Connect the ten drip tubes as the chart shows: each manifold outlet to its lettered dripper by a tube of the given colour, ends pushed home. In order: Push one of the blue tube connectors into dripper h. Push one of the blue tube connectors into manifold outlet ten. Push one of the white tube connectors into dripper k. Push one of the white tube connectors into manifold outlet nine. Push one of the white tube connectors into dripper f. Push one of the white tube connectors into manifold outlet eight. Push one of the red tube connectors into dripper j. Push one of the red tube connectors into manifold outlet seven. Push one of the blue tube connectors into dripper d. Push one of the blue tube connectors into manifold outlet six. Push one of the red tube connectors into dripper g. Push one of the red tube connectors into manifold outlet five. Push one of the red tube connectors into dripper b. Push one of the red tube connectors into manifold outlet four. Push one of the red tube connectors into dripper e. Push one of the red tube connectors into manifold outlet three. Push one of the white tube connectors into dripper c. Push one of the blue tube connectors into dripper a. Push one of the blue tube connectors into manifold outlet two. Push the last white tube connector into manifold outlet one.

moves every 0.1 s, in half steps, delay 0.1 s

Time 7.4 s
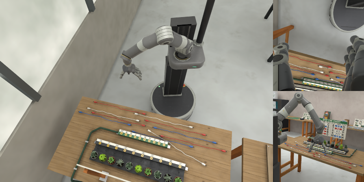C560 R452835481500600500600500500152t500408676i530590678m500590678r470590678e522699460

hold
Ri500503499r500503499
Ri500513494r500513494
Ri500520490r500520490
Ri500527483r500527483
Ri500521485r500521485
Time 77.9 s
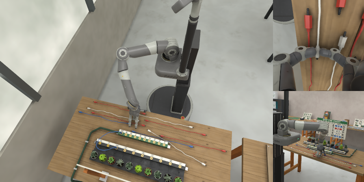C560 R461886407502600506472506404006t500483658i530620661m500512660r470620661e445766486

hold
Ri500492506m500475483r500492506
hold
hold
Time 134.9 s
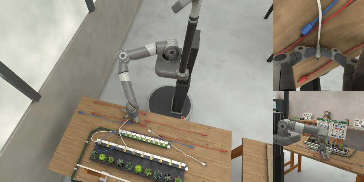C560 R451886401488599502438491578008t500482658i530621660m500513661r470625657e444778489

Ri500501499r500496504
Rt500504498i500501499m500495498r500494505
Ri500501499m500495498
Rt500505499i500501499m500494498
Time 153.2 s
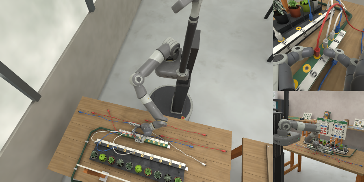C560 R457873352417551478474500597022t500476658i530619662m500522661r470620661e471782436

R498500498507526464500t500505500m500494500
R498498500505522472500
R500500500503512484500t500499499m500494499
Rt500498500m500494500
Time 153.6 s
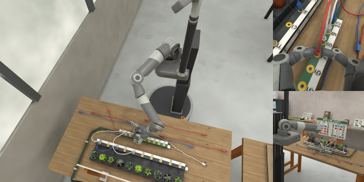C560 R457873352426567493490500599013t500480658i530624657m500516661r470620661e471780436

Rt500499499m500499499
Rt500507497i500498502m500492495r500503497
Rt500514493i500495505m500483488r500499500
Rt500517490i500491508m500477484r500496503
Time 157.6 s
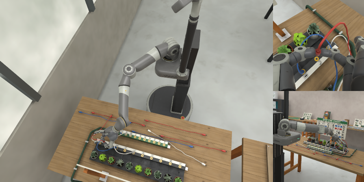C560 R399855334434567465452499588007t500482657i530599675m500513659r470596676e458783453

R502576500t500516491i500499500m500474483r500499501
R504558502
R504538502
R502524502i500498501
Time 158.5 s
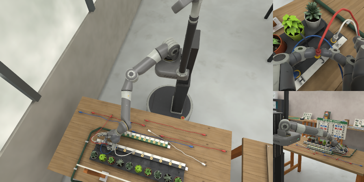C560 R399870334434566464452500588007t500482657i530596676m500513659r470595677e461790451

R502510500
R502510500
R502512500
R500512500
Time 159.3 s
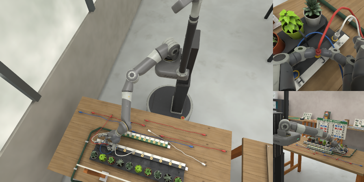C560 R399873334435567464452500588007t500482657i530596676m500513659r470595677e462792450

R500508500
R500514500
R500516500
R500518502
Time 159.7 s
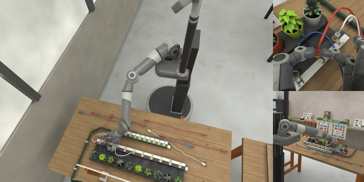C560 R399874334435567464452500588007t500482657i530596676m500513659r470595677e462792450

R502520502
R502524502
R502528502
R502530502
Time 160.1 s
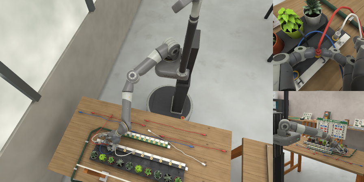C560 R399875334435567464452500588007t500482657i530596676m500513659r470595677e463793449

hold
hold
hold
R502510502i500499500m500474484
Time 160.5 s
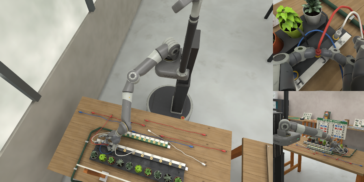C560 R399876334435567464452500588007t500483656i530596676m500513659r470595677e463793449

R502502502t500509495i500507496m500483490r500508496
R500500502t500497499i500520488m500501497r500520488
Rt500488502i500522486m500514500r500521487
Rt500487503i500518487m500516501r500516489
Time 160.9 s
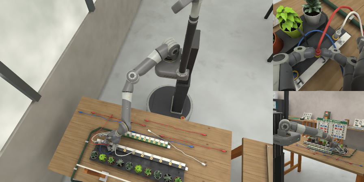C560 R399875334435567465452500588011t500480657i530608669m500514659r470607670e462793449

Rt500488502i500512491m500514502r500513490
Rt500491501m500506501r500509493
Ri500504497m500501500r500506495
Rt500498501i500499501m500490496r500500501
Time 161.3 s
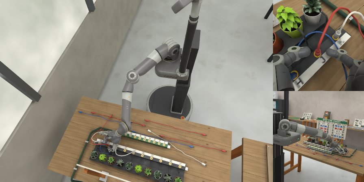C560 R399875334435567464452500588039t500466659i530624658m500529660r470624658e462793449

Rt500508498i500493506m500480491r500493506
Rt500515494m500474486
Rt500516492i500492506m500479491r500490508
Rt500498501i500506495m500518508r500505496
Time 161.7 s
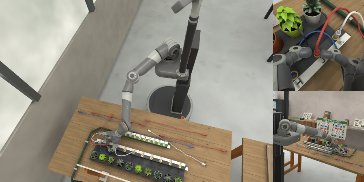C560 R399875335435567465452500588013t500475656i530618663m500511652r470615665e462793449

Rt500493504m500524510
R504502498t500491504m500527509r500508494
Rt500493502m500508502r500505495
Rm500498499r500504496
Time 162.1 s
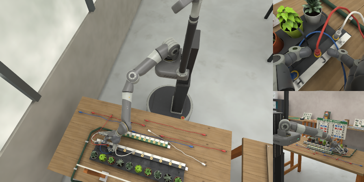C560 R399875334435567464452500588041t500469659i530624657m500533662r470621661e462793449

Rm500494498
Rt500499500
Rt500501500
hold
R504496500t500502500
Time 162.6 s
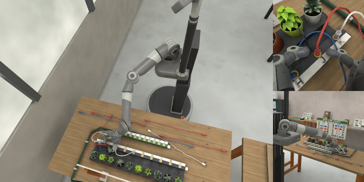C560 R399875334435567464452500588039t500467659i530625657m500528660r470624657e462793449

R510492500t500502500e498502506
R520484497t500503499e496498508
R532474493
R550462488t500502499r500501499
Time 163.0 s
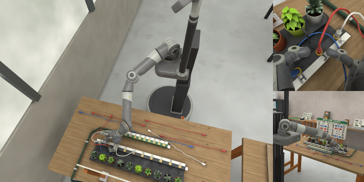C560 R404872334435567464452500588036t500469658i530625657m500528660r470624657e461792450

R562452490
R568440498
R570432510e483468517
R565420524502500500500e477462529
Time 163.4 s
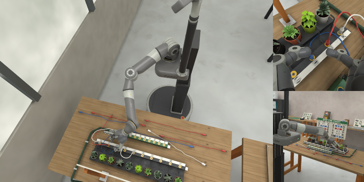C560 R416861333434566464451500587035t500470658i530625657m500528660r470625656e460787452

R557412532504498498500t500503500m500496500e475452533
R543402531508496498500t500504500m500495500e479440529
R529396523512492498500t500504500m500495500
R514390514516490497500t500503500m500495500
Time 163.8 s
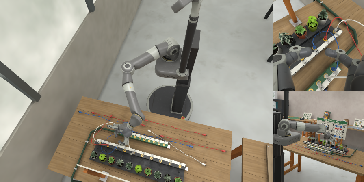C560 R428841339436568464449497586029t500472658i530625657m500525660r470625656e454776458

R500390512520488495500t500503500e496434512
R489408524522484493500t500503500e493448522
R475430543522484493500t500500499m500498499r500499501e487456538
R464458567520484495500t500503498i500497502m500492497r500496504e480468559
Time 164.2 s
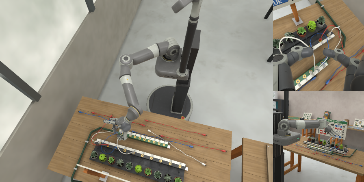C560 R427819345443575468438486577022t500476658i530625657m500521660r470625656e451760465

R457484588520484493500t500500499i500499500m500498499r500500501e475484577
R449502600520484491500t500503499i500498501m500495498r500496503e473498589
R448514604520484489500t500501501i500503498m500504502r500501499e477504591
R451528598518488485500r500503497e483512581
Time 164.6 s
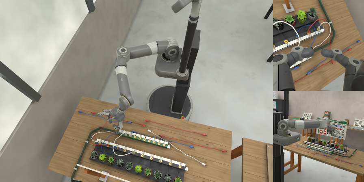C560 R419818363449581472429479567016t500477657i530622658m500516658r470621661e447758479

R455542590517492481500r500505496e488520562
R459560577517494475500r500505496e492532544
R462578567517496473500r500503497e495540528
R468592559517496473500r500501499e496548510
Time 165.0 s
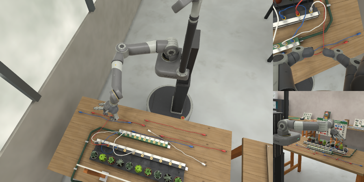C560 R409829382464591480422483560019t500477658i530625657m500520660r470624658e444763494

R472598553517496473500r500502498e498552498
R472602553517496471500e502554494
R472604553517496473500e503556484
R476598547513498476500e505552480
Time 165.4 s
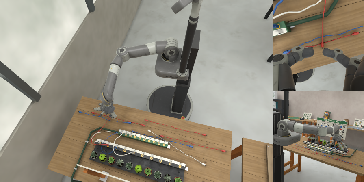C560 R402854396487599493417493555020t500477658i530625657m500520660r470623659e444777494

R481594539511498480500e507554474
R485580529510498486500e509544474
R491566518506498492500e509538482
R494544510
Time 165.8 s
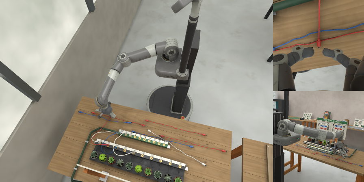C560 R399873403500600500415500553020t500477658i530625657m500520660r470623659e446788489

R498526504
R500512500
hold
hold
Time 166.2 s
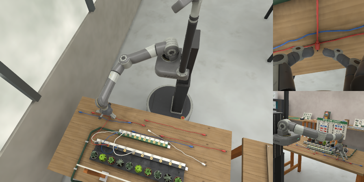C560 R399877403500600500415500553020t500477658i530625657m500520660r470623659e446790488

hold
hold
R500512500500498500500
R502526500500494500500
R502536500500494500500
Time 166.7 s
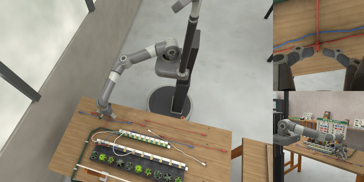C560 R399879403500600500414500551020t500477658i530625657m500520660r470623659e447791488

R502538500500494500500
R502528500
R500516500
R500508502
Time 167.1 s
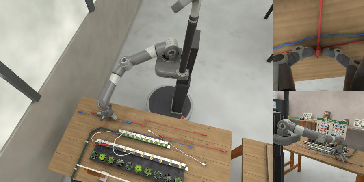C560 R399885403500600500413500549020t500477658i530625657m500520660r470623659e447794486

hold
hold
Rt500504500m500496500r500502498
R500500500t500505500m500495500
Rt500505500m500495500
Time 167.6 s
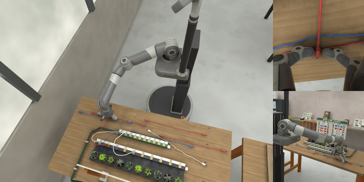C560 R399886403500600500413500549018t500478658i530625657m500519660r470623659e448795486

Rt500504500m500495500
Rt500499500m500499499
Rt500501499i500498502m500495497r500501499
Rt500503498i500497503m500494497r500499500
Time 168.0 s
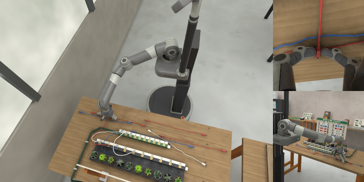C560 R399886403500600500413500549011t500481658i530625657m500516660r470622659e448795486

hold
Ri500497502m500496499r500500499
Rr500503498
Ri500498501m500496498
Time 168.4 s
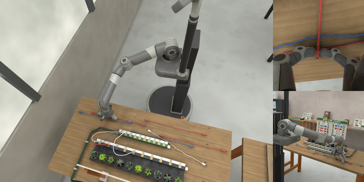C560 R399886403500600500413500549009t500482658i530622660m500514659r470617664e448795486

Ri500497503m500495498
hold
hold
Ri500501499
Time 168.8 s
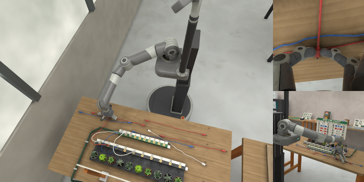C560 R399886403500600500413500549008t500482658i530619662m500513660r470619662e448794486

hold
R500498500
R500494500
R502484498500502504500
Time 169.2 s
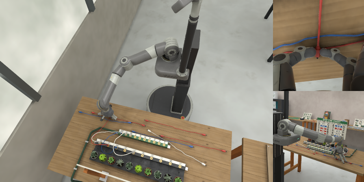C560 R399885403500600500413500549007t500482657i530618663m500512659r470619662e447794487

R504468498498506512500
R510446496497508518500t500504499i500502498m500495498r500501499e487470536
R518424489497512524500t500504498m500494497e487456538
R523410483495514530500t500505498i500502498m500493497r500500499e487442532
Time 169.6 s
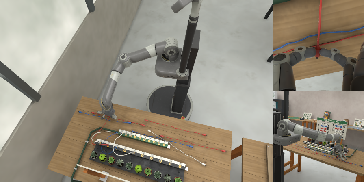C560 R401876402489599499416491553007t500483658i530616664m500513660r470618663e446790491

R529400477493516532500t500505498i500503498m500492496r500501499e489426518
R535396473493516534500t500506497i500503498m500491495r500501499e494422504
R537394473493516534500m500490495e496424494
R541400469491514534500t500507497m500489494e501422480
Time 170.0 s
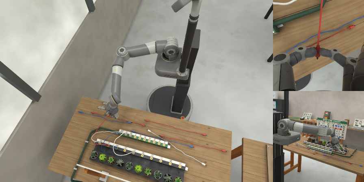C560 R407854397463593496428474564006t500483658i530617663m500513660r470615666e443775496

R549414466489514532500i500499500m500488494r500502498e505432470
R561428460487514532500e510436454
R574450453485512533500t500508496m500487493r500503498e514448439
R588468449479508533500t500509495i500502498m500486492r500504497e516464435
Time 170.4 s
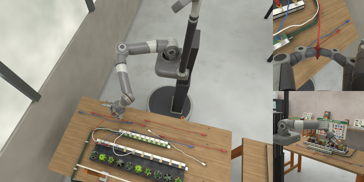C560 R421835387438578492445464575006t500483658i530612668m500512660r470612668e445757487

R596480447473504533500t500510495m500485491r500503497e518480429
R598492449469498531500e518500429
R592502447465494529500t500510494i500505497m500483490r500501499e518514431
R580520445461492529500e519536427
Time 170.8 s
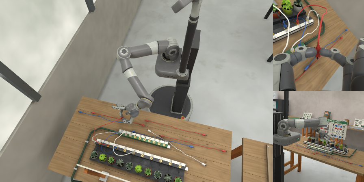C560 R442832375422557475452471583006t500484658i530610669m500512660r470610669e449756472

R566540442459490529500t500511494i500503497m500482489e518564431
R554562440459486527500
R538582441459486525500t500512493i500496502m500480488r500503498
R530590445461484523500i500492505m500480487
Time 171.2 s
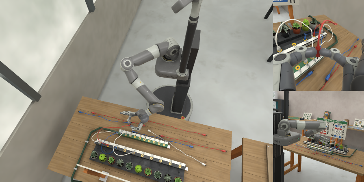C560 R454844362416529454449488585005t500484658i530612667m500512660r470610669e455773457

R524588451465484521500
R519580463473488517500t500513492i500492505m500479486r500501499
R511572476482492511500
R504558486490494504500t500514491i500495502m500477485r500499501
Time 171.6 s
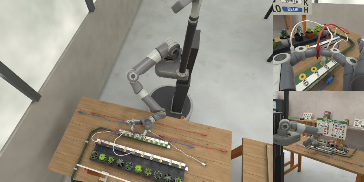C560 R458859353418509444443498582005t500484658i530604672m500512660r470612668e461789449

R498544496496496502500m500477484r500496502
R498532502t500515491i500497501m500476484
R498520502
R498512500t500516490i500498501m500475482r500494503
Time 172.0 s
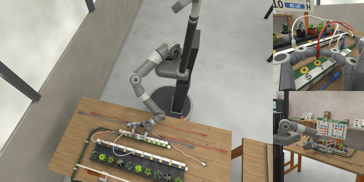C560 R459868352419506442441500581005t500484658i530599674m500512661r470607670e466797447

Ri500498502m500474482r500492504
Rt500517489i500497502m500473481r500492504
Rr500492504
hold
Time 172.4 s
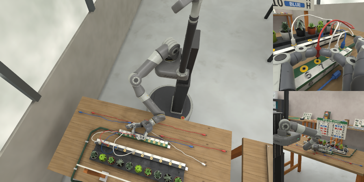C560 R458868352419506442441500581005t500484658i530597676m500512661r470599674e466798447

R500502502
R500506502
R500508500
R500510500i500498501
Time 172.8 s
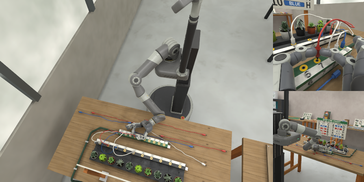C560 R458870352419506442441500581005t500484658i530596676m500512661r470595676e466798447

R500512500
R500512500
R500510500
hold
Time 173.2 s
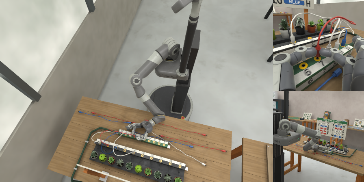C560 R458872352419506442441500581005t500484658i530595677m500512661r470595676e467800446

hold
hold
Re506490488
Re509482480
Re513476474
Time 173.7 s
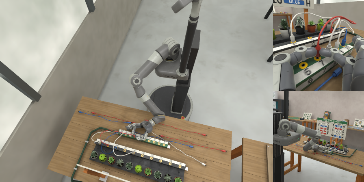C560 R458872352419506441441500581005t500484658i530595677m500512661r470595676e467799445

R500504502e513476474
R500508502e509490484
R500512500
R500514500
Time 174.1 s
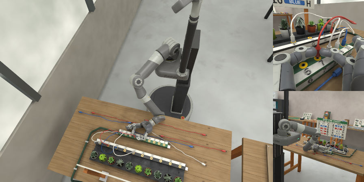C560 R458872352419506441441500581005t500484658i530595677m500512661r470595676e470794441

R500518502
R500520502
R500524502
R500526502e512506490
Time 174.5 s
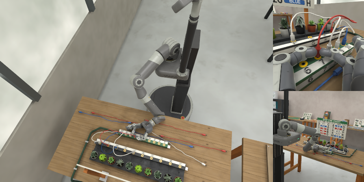C560 R458873352419505441441500581005t500484658i530595677m500512661r470595676e471796440

R500526502e514500486
hold
hold
R498518502t500516490m500475483r500499500
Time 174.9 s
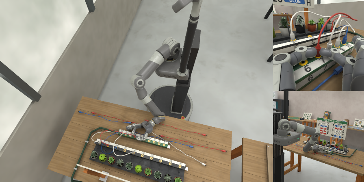C560 R458874352419505441441500581005t500484658i530595677m500512661r470595676e472795439

R498510502t500508496m500487493
R498500502t500499500m500499500r500501500
R498498502t500498500m500501500r500501500
R498498500t500497500m500503500
